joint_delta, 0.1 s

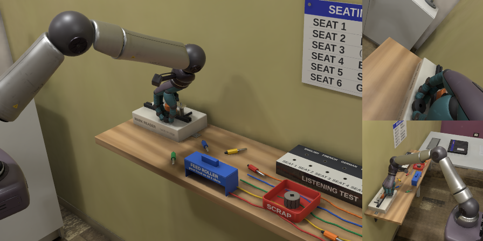R joints 27 52 25 66 17 73 -108, 608 -25 63, 0 0 -100, -4 100 0, 19, tips 15 29 124, 24 63 125, 6 63 125, -10 40 64, -21 39 57. Torso joints 645. Base. Camera -115 -1101 701, 52 72 -45, 79 -61 -8

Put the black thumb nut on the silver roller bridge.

R500496501498501505503485t501513497i499493498m500494498r500500498l500500499 B500500500
